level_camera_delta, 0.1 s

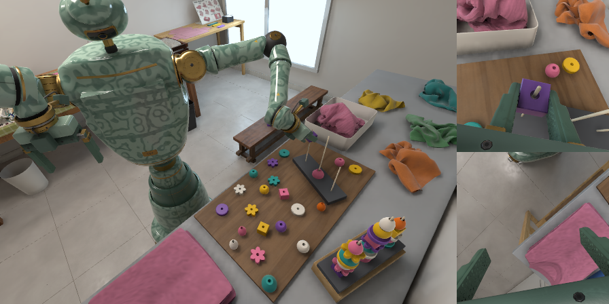R -427 363 386, 0 100 0, 98 0 22, 110. L 272 559 658, 70 67 24, 32 0 -95, 31. Base. Camera 733, -6 68 73, 100 9 0

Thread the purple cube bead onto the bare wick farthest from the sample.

R500500500 L499544500500500500488 B500500500
